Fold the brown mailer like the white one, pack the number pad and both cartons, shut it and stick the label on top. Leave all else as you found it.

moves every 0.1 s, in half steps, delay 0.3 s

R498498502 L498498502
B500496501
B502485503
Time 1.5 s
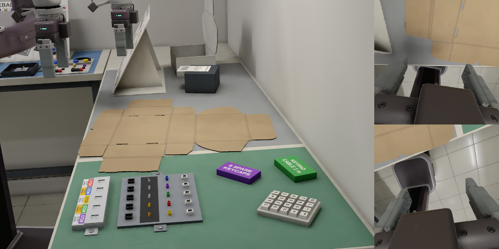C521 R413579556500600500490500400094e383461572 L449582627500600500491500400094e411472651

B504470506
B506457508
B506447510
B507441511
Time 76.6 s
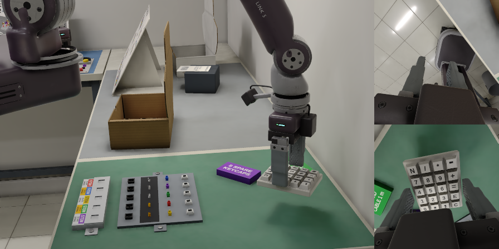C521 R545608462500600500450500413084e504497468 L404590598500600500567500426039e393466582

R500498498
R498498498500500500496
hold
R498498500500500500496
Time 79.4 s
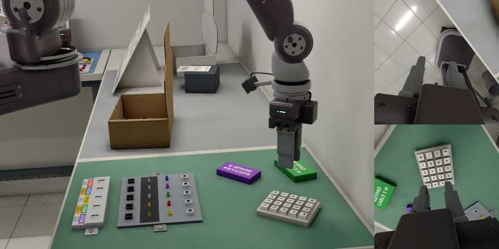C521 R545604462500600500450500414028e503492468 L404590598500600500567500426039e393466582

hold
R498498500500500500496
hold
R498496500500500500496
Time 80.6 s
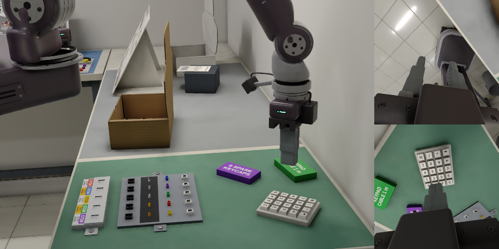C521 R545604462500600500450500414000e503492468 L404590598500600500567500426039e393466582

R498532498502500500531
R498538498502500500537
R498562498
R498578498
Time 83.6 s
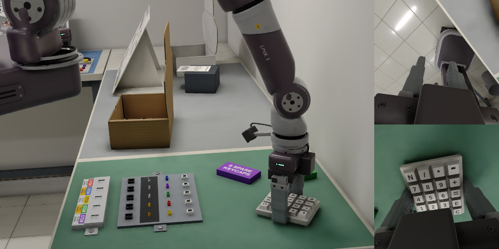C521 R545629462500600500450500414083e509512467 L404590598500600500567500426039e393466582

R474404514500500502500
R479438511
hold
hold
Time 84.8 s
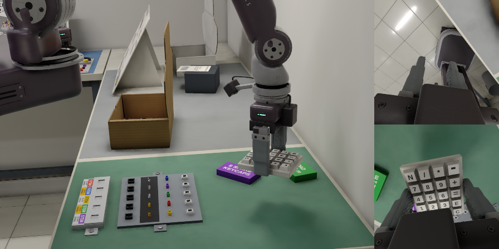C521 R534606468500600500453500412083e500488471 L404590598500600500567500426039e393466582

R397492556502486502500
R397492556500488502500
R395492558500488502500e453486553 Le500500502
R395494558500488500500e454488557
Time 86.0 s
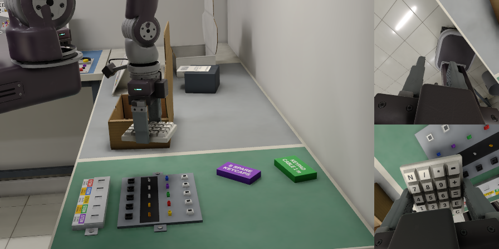C521 R473603505501600499477499403083e474476507 L404590598500600500567500426039e393466582

R478498612502488502500e448508534 Le495502497
R488498613502492500500e461512534
R497496616e473514538
R501498617502496500500e482522543
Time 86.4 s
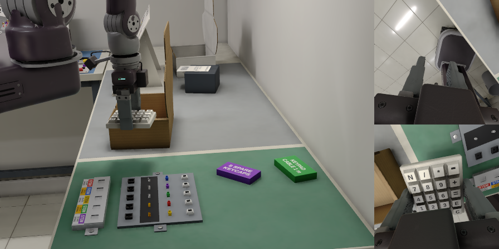C521 R463603526500600499490499401083e460476522 L404590599500600500567500426039e393466582

R503500617502496502500e488530540 Le500502502
R503500617502496502500
R505502615502496500500
R509504612502496500500
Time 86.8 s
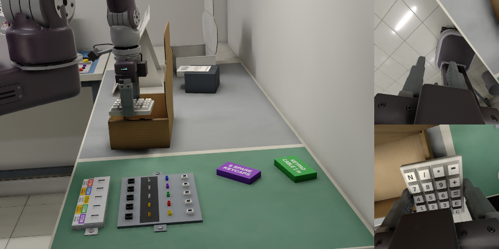C521 R462603550501600499494499400083e453480530 L404590598500600500567500426039e393466582

R511508603502496500500
R512508591502496500500
R508506555
hold
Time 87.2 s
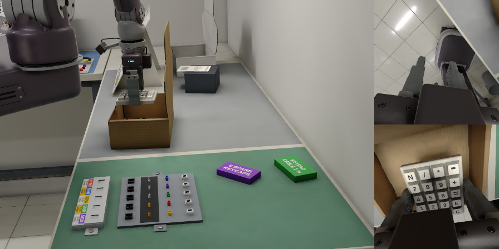C521 R463604573500600499497499400083e452488538 L404590599500600500567500426039e393466582

hold
hold
hold
hold
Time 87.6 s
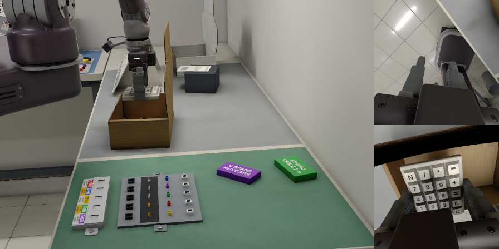C521 R465605586500600499498499400083e452495543 L404590599500600500567500426039e393466582

R504498499
hold
hold
hold
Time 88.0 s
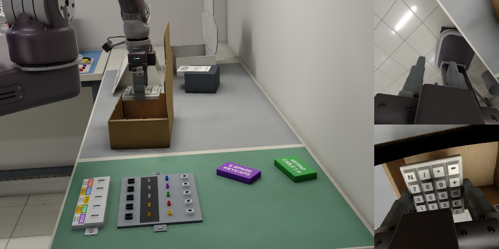C521 R465605586500600500498500400083e452495543 L404590599500600500567500426039e393466582

R502530498
R504564499
R504582497
R502578498
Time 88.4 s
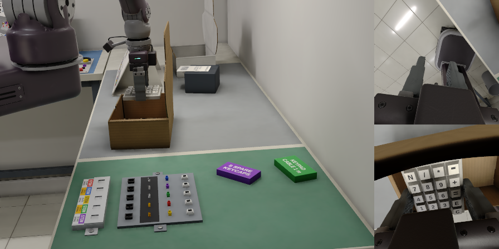C521 R465605586500600500498500400083e452495543 L404590599500600500567500426039e393466582

R502566498
R500550498
R500532498
R499518496
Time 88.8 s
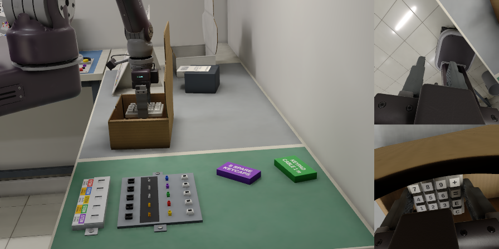C521 R466620586500600499498499400083e454507547 L404590599500600500567500426039e393466582

R500506498
hold
hold
hold
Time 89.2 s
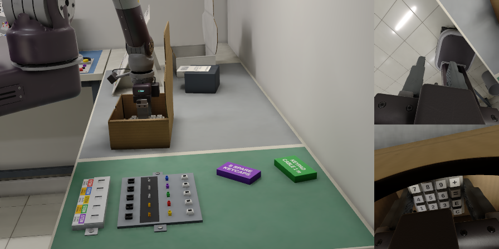C521 R466629586500600500498500400083e454514549 L404590599500600500567500426039e393466582

hold
hold
R499498496
hold
hold
hold
R500498498500500500511
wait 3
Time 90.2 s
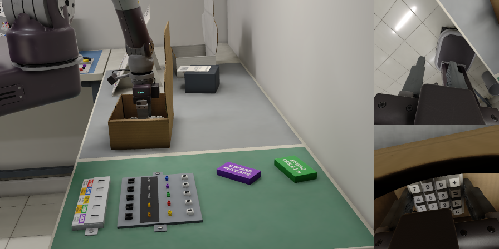C521 R466629586500600500498500400083e454515549 L404590599500600500567500426039e393466582

R499474496
R500428498
R499394494
R496384484
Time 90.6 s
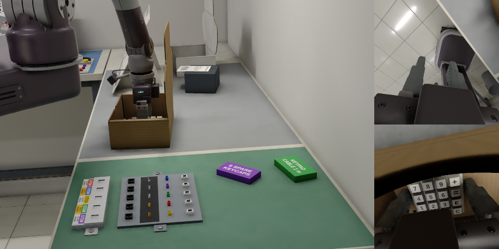C521 R466629586500600500498500400094e454515549 L404590599500600500567500426039e393466582

R492402461
R487430427
R485460399
R487480383498504500500
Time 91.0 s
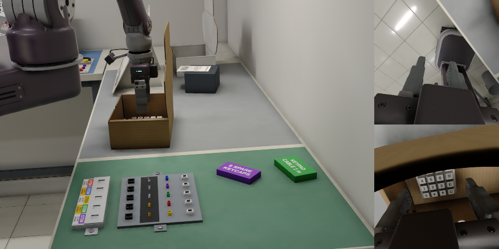C521 R466611585500600500498500400094e453499544 L404590599500600500567500426039e393466582

R492494380498506500500
R494500380
R494502380498504500500
R494502380498506500500
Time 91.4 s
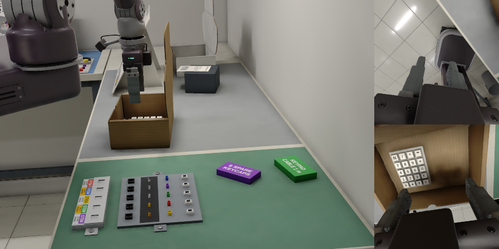C521 R463601567501600500497501400094e452484535 L404590598500600500567500426039e393466582

R499502381498508500500
R506500380498508500500
R519500380498512500500
R531502384498518500500e555496445
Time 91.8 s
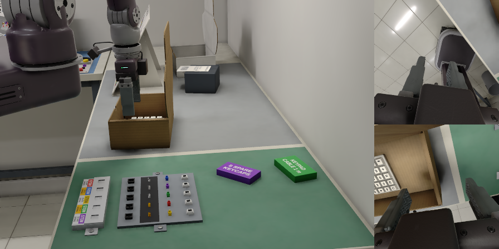C521 R462602543500600500494501400094e454478526 L404590598500600500567500426039e393466582

R547502394498522500500e570498443 Le500500498
R565500407500526498500
R580504427500530498500
R598502455498534500500e574504451 Le499500496
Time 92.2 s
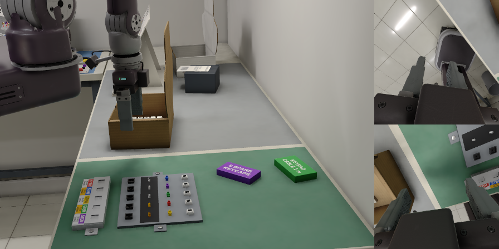C521 R465602519500600500485500401094e462476515 L404590598500600500567500426039e393466582

R608502480498536500500e566508466
R615504495500538498500
R614504503500538498500
R614502505500538500500
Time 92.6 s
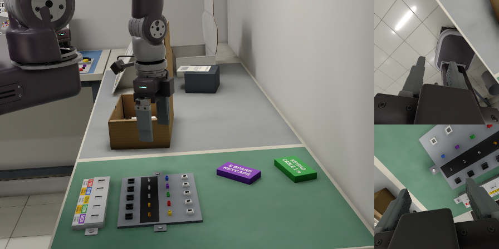C521 R482602505500600500465500406094e477476502 L404590598500600500567500426039e393466582

R615502509500538498500
R612502518500540498500
R607502525500540498500
R605502527500540498500
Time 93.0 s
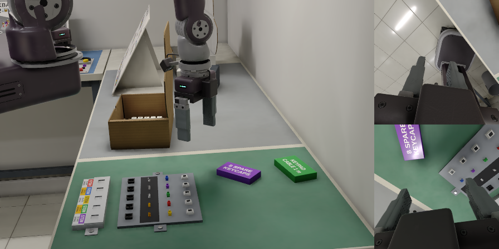C521 R505603505499600500441499419094e488479498 L404590598500600500567500426039e393466582

R603504529500540498500
R605504529500540498500
R605502529502540498500
R605502529502540498500
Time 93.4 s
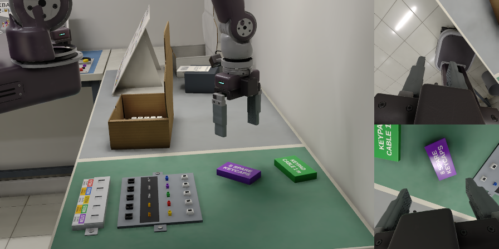C521 R528604510499600500421499439094e495487499 L404590598500600500567500426039e393466582

R580502522502532498500
R540500512
hold
hold
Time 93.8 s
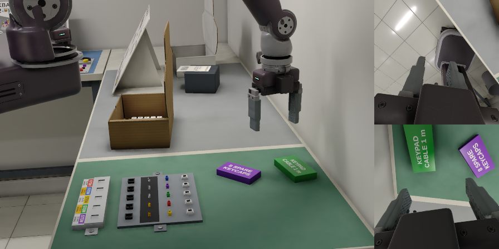C521 R550605516499600500407499464094e503500500 L404590598500600500567500426039e393466582

R498498498500500498500
hold
hold
R504528475500500500497
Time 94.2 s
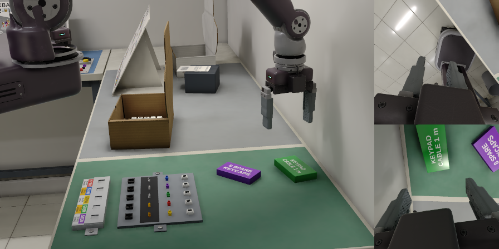C521 R555605517500600500405500470094e505503501 L404590598500600500567500426039e393466582

R507558448
R509578436
R508578444500502500497
R505572465
